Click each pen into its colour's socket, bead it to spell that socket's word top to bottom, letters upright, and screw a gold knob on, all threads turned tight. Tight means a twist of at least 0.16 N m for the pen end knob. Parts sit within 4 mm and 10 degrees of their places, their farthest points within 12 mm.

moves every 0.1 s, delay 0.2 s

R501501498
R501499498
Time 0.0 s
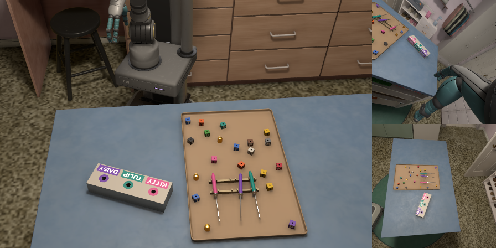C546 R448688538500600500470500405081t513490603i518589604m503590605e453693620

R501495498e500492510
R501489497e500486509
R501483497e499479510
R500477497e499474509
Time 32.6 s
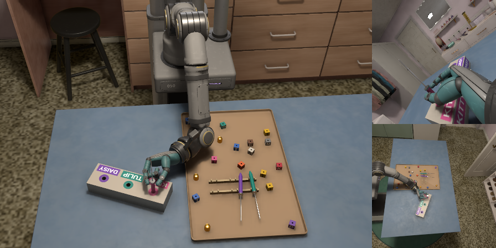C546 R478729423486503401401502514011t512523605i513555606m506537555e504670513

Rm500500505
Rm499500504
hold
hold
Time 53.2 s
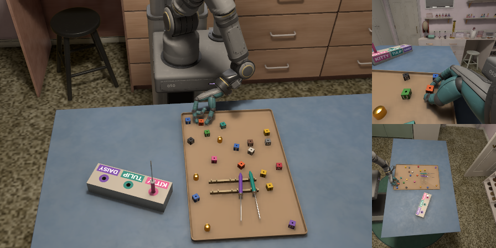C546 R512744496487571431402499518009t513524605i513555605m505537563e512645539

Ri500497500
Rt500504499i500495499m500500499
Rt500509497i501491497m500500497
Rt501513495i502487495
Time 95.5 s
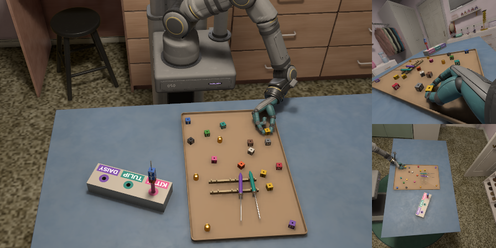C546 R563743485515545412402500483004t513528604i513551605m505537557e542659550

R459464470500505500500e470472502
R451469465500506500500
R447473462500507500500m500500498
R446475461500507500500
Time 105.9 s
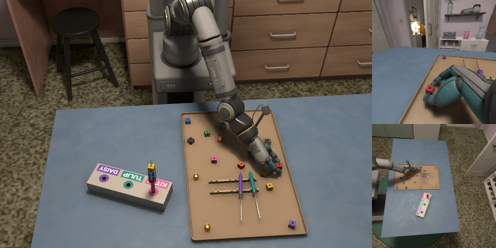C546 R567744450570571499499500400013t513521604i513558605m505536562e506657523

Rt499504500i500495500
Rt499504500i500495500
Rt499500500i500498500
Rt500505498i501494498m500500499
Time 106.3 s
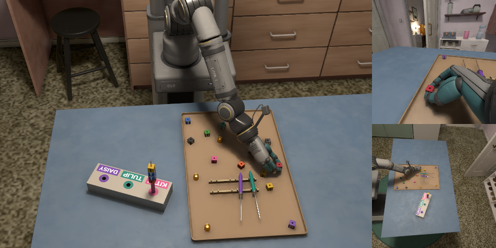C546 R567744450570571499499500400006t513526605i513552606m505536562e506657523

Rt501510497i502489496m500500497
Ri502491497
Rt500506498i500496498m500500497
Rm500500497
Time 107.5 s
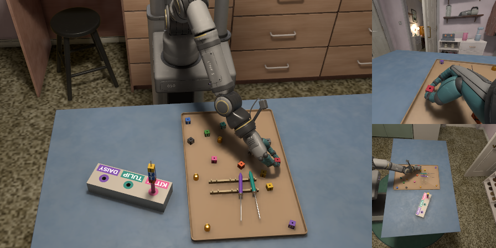C546 R564736449572570498498499400005t513527604i513551605m506537555e502654525

R437472483493503492500
R435474482494503492500
R434475482495503493500
R434474482496503495500
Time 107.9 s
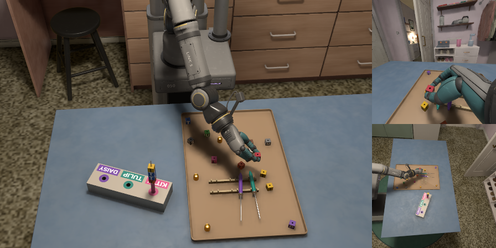C546 R546725443576564490494492400005t513527604i513551605m506537555e492650529

R434475482498503497500
R435474481499503499500
R435474481501504500500
R435474481502504502500
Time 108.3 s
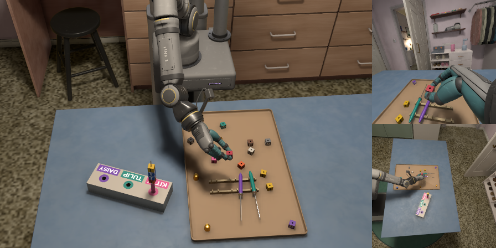C546 R526717437580559485490489401005t513527604i513551605m506537555e484648531

R435474481504504504500
R435473480505504505500
R435473480507504506500
R437475480507504507500
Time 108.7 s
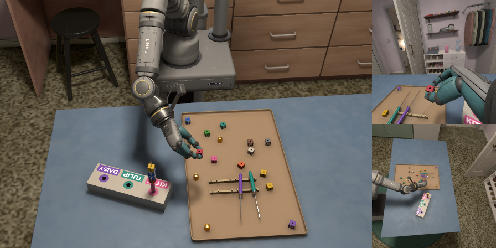C546 R506708430578561484487491401005t513527604i513551605m506537555e480648532

R439479482508503507500
R448488484507503507500
R460499488
R475506492503502503500
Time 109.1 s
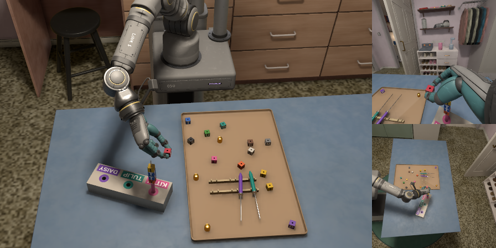C546 R486700424573567486484497401005t513527604i513551605m506537555e478652529

hold
hold
hold
hold
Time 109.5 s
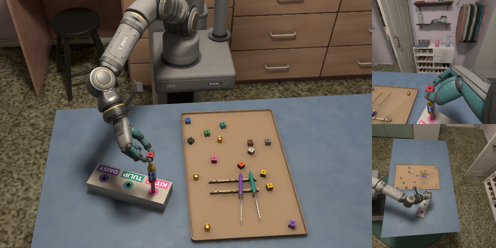C546 R477701421570570487482500402005t513527604i513551605m506537555e476657525

R500505501
R501508501
R501512501
R500515501
R500518500
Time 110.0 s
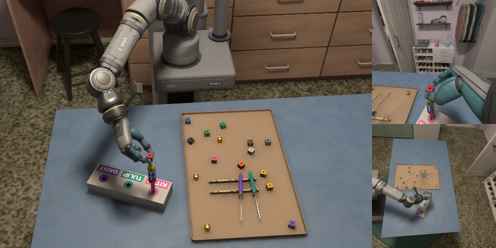C546 R477701421570570487482500402005t513527604i513551605m506537555e476657525

R499518500
R500514500
hold
hold
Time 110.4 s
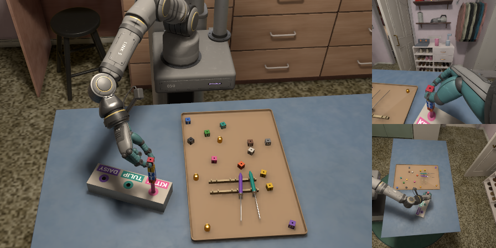C546 R477706421570570487482500402005t513527604i513551605m506537555e476658524

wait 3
Rt500503499i500498499
Rt499500500i500500501
Rt500499500i500501500
R500502500t500498500i500501500
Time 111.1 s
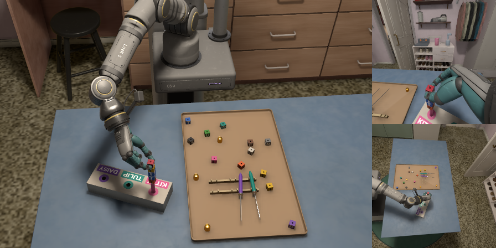C546 R477708422570570487482500402005t513527604i513552605m506537555e475658524

Rt500497500i500502499
Rt500497500i500503500
Rt500497500i500503500m500500501
Ri500503500m500500502
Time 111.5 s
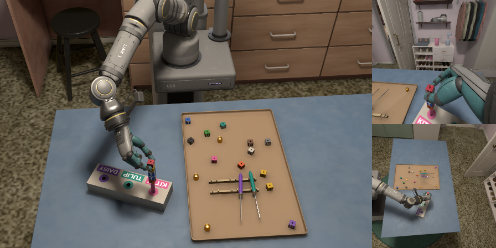C546 R477708422570570487482500402008t513524604i513554605m506537555e475658524

hold
Rt500499500m500500505
Rm500500505
hold
R497497501
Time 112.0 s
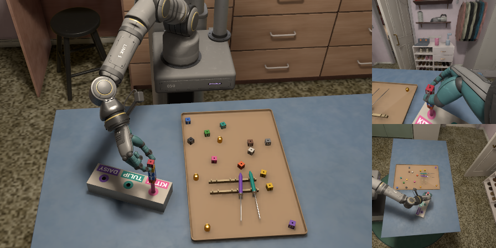C546 R477708421570570487482500402013t513522604i513557605m506536560e475658524

R492489503
R493484512500499499500
R499484526500498498500
R512494539499497496500
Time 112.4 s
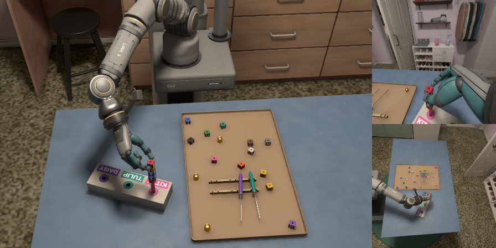C546 R476705422570570487482500402013t513521604i513557605m506536562e475657525

R526509546499496496500e506469534
R536523549499496495500e507472533
R542531549500496496500e508476529
R544534549500496496500
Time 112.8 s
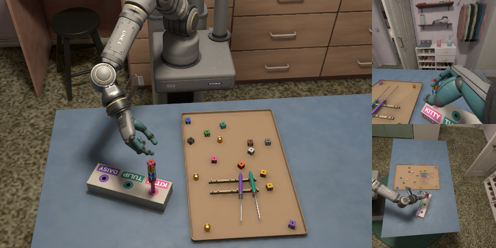C546 R480705433573568488484499401013t513521604i513557605m506536562e476651531

R545535549500496496500
R545536549500496495500
R545536548500496495500
R545535548500496496500
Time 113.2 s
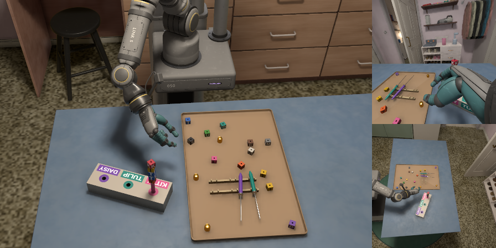C546 R494714449576564490488499401013t513521604i513557605m506536562e478644540

R544535548500496496500
R543536547500496496500
R539537543500497496500
R533536535500497497500
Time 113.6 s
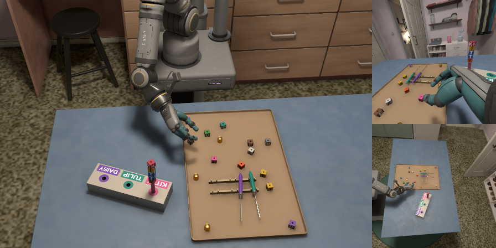C546 R509726466580560493492499400013t513521604i513557605m506536562e481641543

R523533525
R514526515
R507516507500499499500
hold
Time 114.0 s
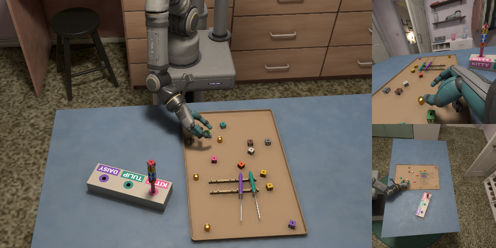C546 R518736475581558495494499400013t513521604i513557605m506536562e480643541

R500504500
hold
hold
R505504499
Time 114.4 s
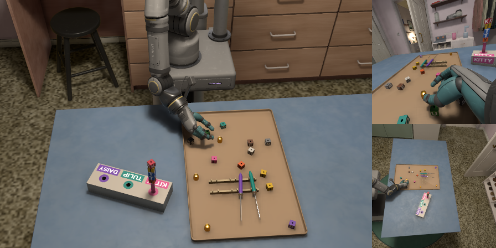C546 R519738477582557496495499400013t513521604i513557605m506536562e479645538

R511506498
R517510497
R518514497
R514516498
R509516499
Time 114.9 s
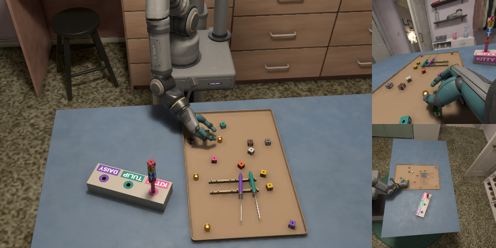C546 R521740476582557496495500400013t513521604i513557605m506536562e480645536

R504512499
hold
hold
hold
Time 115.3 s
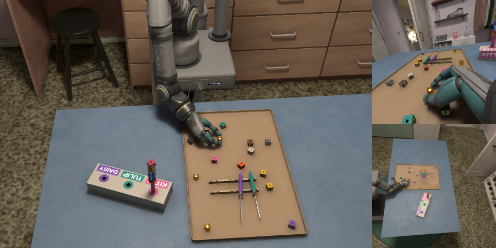C546 R525744476582557496495500400013t513521604i513557605m506536562e480649532

R500502500
hold
Rt500505500i500496500
hold
Ri500496500
Rt500504500i500496500
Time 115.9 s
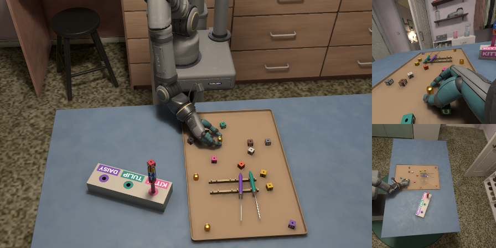C546 R525745476582557496495500400012t513522604i513557605m506536562e480649532

Rt499504500i500496500
Rt499504500i500496500
Rt499502499i500498499
Rt500506498i501494498m500500499
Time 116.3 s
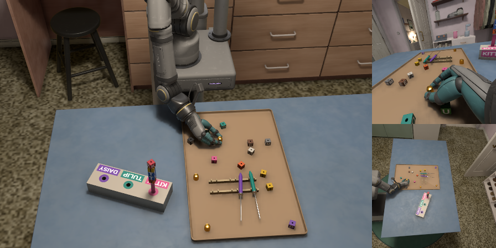C546 R525745476582557496495500400005t513527605i513552605m506536562e480649532

Rt501510496i502490496m500500497
Rt500509497i501492497
Rt500505499i501495499m500500497
Rt500504499i500497499m500500497
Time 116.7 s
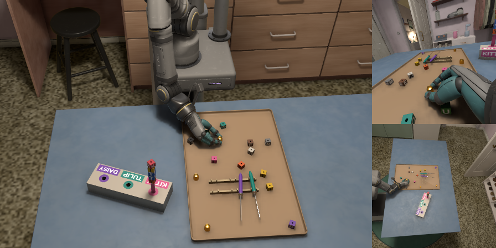C546 R525745476582557496495500400003t513528604i513551605m506537561e480649532

R499496499500501500500
R499487499500502500500
R495476495500506500500
R489465489500511500500
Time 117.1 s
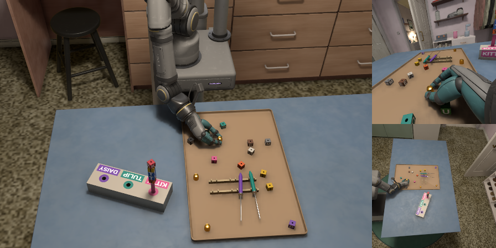C546 R525744476582557496495500400004t513528604i513551605m506537557e480649532

R482462482500516500500
R477464476500520500500
R473469472500523500500
R471473469500524499500
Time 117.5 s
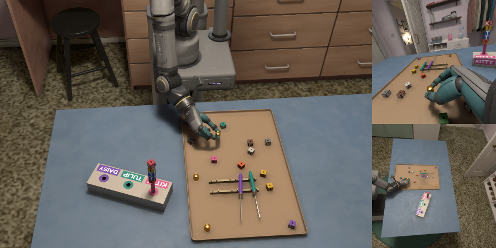C546 R522735473581558488485500401004t513528604i513551605m506537557e483642540

R470475468500525499500
R470476468500525500500
R471476468500525500500
R471476468500525500500t501505499i501495499
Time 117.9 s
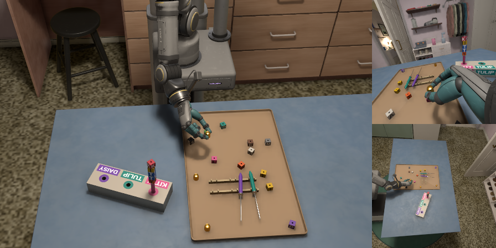C546 R514725463576557468461500408004t513528604i513551605m506537557e486638547

R471477468500525500500t501506498i501493498m500501499
R471477468500525500500t500508498i501492498m500500498
R471477468500525500500i501492498m500500498
R471476468500525500500t501510497i502491497m500500498
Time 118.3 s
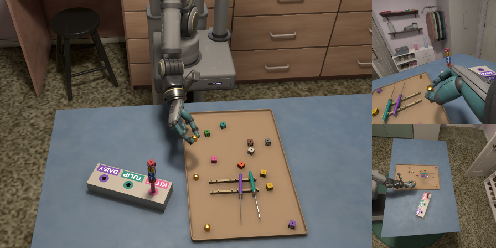C546 R503716451562557447435500424004t513528604i513551605m506537556e490637551

R471476468500525500500i502490497
R472476467500525500500m500501498
R472477467500525500500
R472477467499525500500
